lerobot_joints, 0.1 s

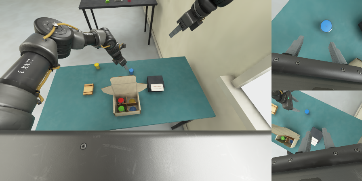R joints 128 36 -121 104 -46 14 119, 601 -187 430, 36 35 -86, 71 -70 1, 30. L joints 89 7 -124 59 -42 12 -78, 681 98 122, 20 -22 -95, -75 -66 -1, 70. Torso joints 816. Base. Head 0 60. Camera 115 1 715, 50 0 -87, 0 -100 0
{"right_j1.pos": 127.8, "right_j2.pos": 35.8, "right_j3.pos": -121.2, "right_j4.pos": 104.5, "right_j5.pos": -45.9, "right_j6.pos": 14.1, "right_j7.pos": 118.7, "right_grip.pos": 28, "left_j1.pos": 88.7, "left_j2.pos": 7.5, "left_j3.pos": -123.6, "left_j4.pos": 59.0, "left_j5.pos": -41.9, "left_j6.pos": 12.2, "left_j7.pos": -78.2, "left_grip.pos": 64, "t1.pos": 816.3, "forward.pos": 0.0, "left.pos": 0.0, "turn_left.pos": 0.0, "pan.pos": -0.1, "tilt.pos": 60.3}

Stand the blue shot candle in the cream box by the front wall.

{"right_j1.pos": 126.1, "right_j2.pos": 33.7, "right_j3.pos": -121.5, "right_j4.pos": 100.7, "right_j5.pos": -45.5, "right_j6.pos": 15.3, "right_j7.pos": 117.6, "right_grip.pos": 28, "left_j1.pos": 87.1, "left_j2.pos": 5.5, "left_j3.pos": -124.8, "left_j4.pos": 52.7, "left_j5.pos": -41.4, "left_j6.pos": 16.0, "left_j7.pos": -80.1, "left_grip.pos": 64, "t1.pos": 816.5, "forward.pos": -1.2, "left.pos": 0.0, "turn_left.pos": -4.0, "pan.pos": 0.0, "tilt.pos": 60.3}
